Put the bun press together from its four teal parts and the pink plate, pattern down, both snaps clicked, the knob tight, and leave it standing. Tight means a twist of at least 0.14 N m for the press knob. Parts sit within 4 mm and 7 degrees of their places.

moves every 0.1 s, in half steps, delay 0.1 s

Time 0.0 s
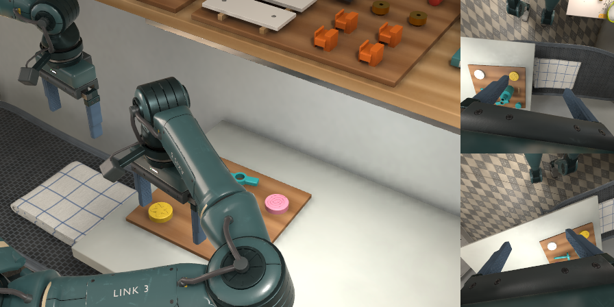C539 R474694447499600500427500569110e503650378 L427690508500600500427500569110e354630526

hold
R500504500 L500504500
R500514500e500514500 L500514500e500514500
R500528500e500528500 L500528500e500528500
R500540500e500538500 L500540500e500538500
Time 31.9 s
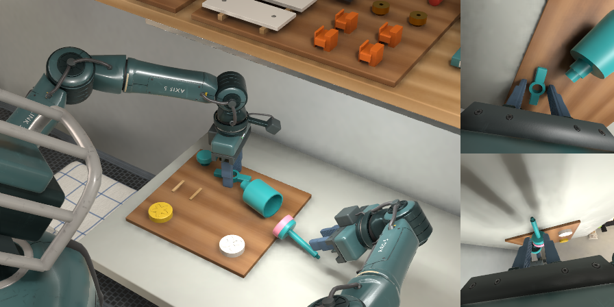C539 R535740480444567549434500425024e530687389 L497748535501600500466500406043e423678526

L507418490471522469500
L511412484461528456533
L514424472459530450500
L515448459461530447500
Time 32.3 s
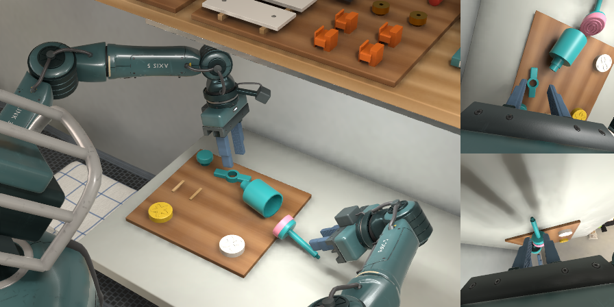C539 R535740480444567549434500425024e530687389 L498732533520595478451490413046e414678531

L514500452462530444500e447560530
L514544457464526444500e450580526
L517554464472518451500
L519540470481512462500
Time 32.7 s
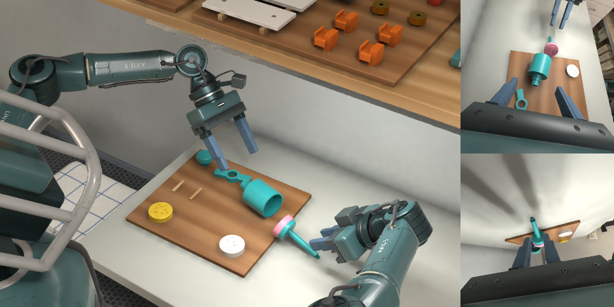C539 R535740480444567549434500425024e530687389 L501730524546571447430493429076e402690537

L518524477490506478500
L512516484496502491500
L507506490
hold
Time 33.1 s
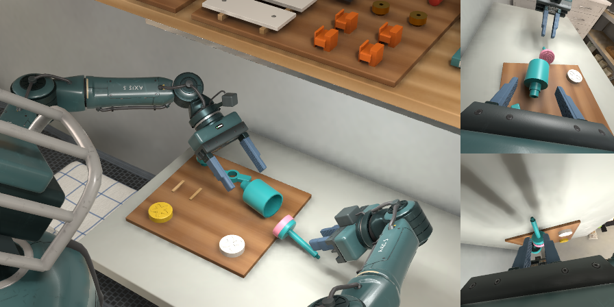C539 R535740480444567549434500425024e530687389 L505736519555556438425501434076e401699538

hold
hold
hold
L509508492500502500500
L521516482
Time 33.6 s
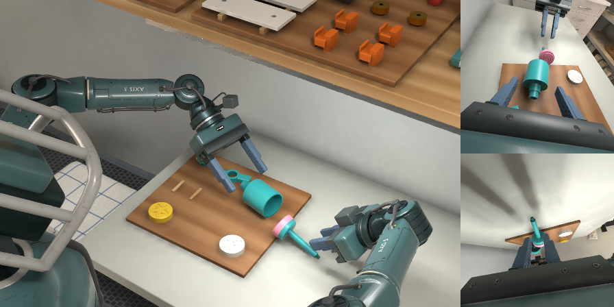C539 R535740480444567549434500425024e530687389 L505736519555556438425500434076e401699538

R500500500 L526522475
L527526471
L522524475
L517518479500502500489
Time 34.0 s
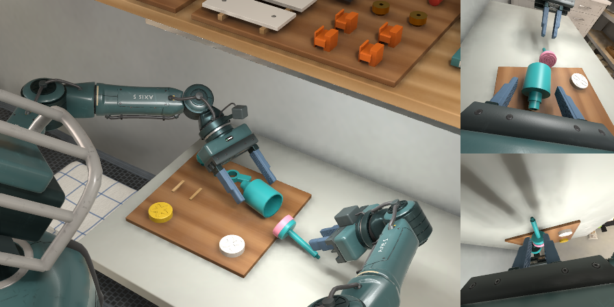C539 R535740480444567549434500425024e530687389 L509739515554556438425500434076e406702537

L511514486
L509508490500500500460
L505504496500498500460
L502502499500500500460
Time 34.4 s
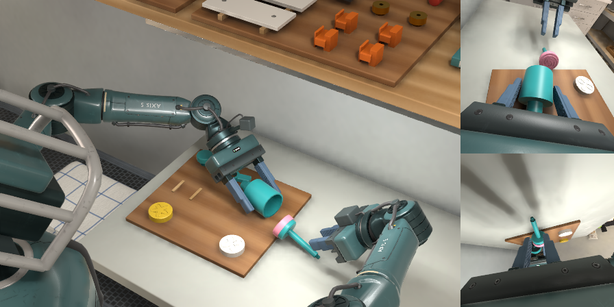C539 R535740480444567549434500425024e530687389 L513743511554556437424500435058e409703536

L498500501500500500490
L498498501500500500490
L500480500500500500490
L501462502504500500500
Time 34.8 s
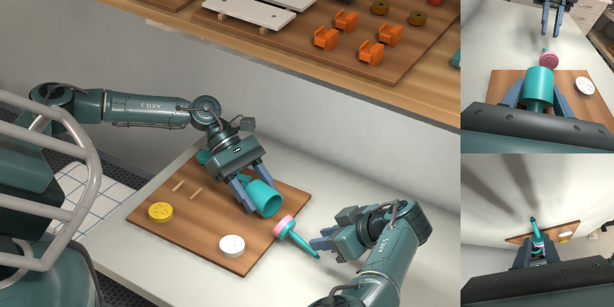C539 R535740480444567549434500425024e530687389 L513743510554556437424500435054e409703536

L497456503524502505500
L492462506544504511500e503420492
L481468502557506516500e504402485
L468478501563508520500
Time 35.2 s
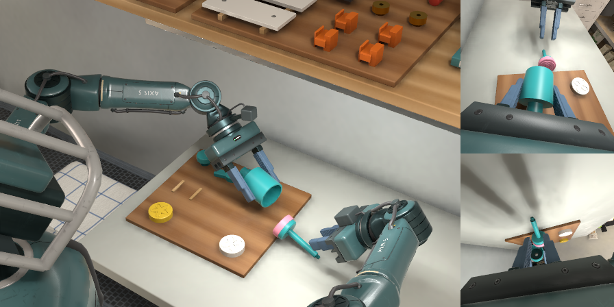C539 R535740481444567549434500425024e530687389 L512735511551568447423508436054e409693536

L456490500565510524500
L449496498566512526500
L446500497563514529500
L445500498562516532500
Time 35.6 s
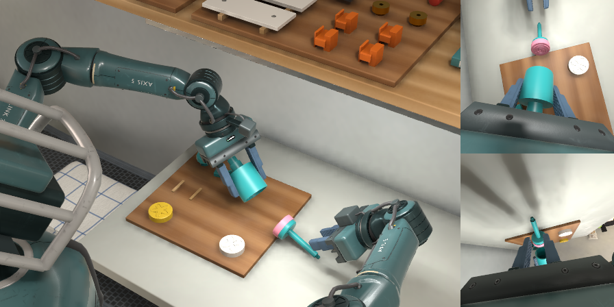C539 R535740480444567549434500425024e530687389 L504732511535592484417523450054e410674531

L445498500559514535500e535434450
L447500499558514538500e542440442
L454512500555514541500e558456437
L464524503552514543500
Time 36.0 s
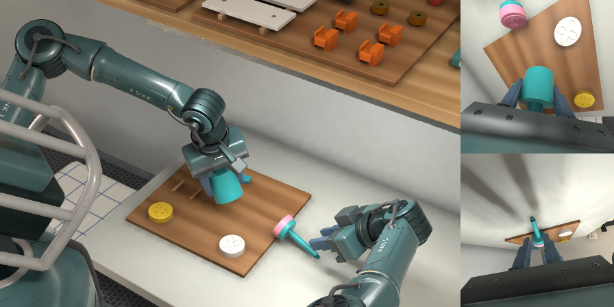C539 R535740480444567549434500425024e530687389 L493732511515597520408521467054e417660520

L478528505540510537500
L491528504529506527500e554514470
L497524503515502513500e533524494
L500520500e514522507
